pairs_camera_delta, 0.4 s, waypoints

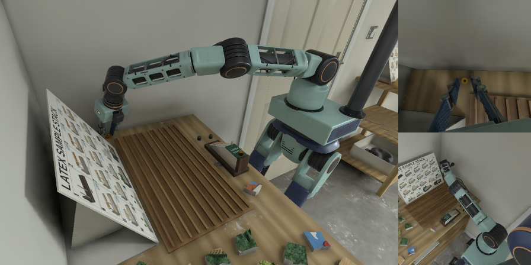R -358 0 881, -40 56 73, 67 -36 64, 32. Base. Camera 533, 7 -83 -55

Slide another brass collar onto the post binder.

position x=+0 y=+0 z=+0 grip=-23 | base forward=+0 left=+0 turn_left=+0.0
